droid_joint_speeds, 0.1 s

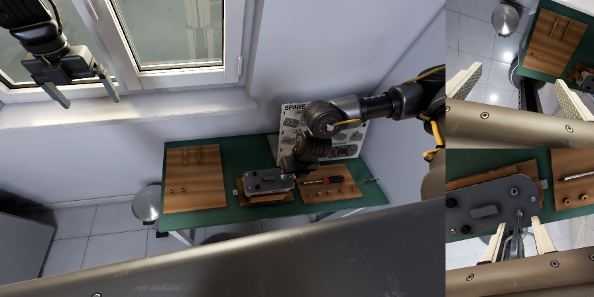R joints 81 48 -114 127 -68 -23 -11, 358 -307 177, 1 0 -100, -6 -100 0, 36. L joints 126 29 -119 100 -75 29 157, 530 253 482, 0 0 -100, 0 -100 0, 110. Torso joints 899. Base. Camera 117 -11 802, 54 -10 -83, -18 -98 0

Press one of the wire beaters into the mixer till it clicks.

[0.00, 0.00, 0.00, 0.01, -0.01, 0.00, 0.01, 0.77, 0.00, 0.01, 0.00, 0.00, 0.00, 0.00, 0.00, 0.00, -0.001, 0.000, 0.000, 0.00]
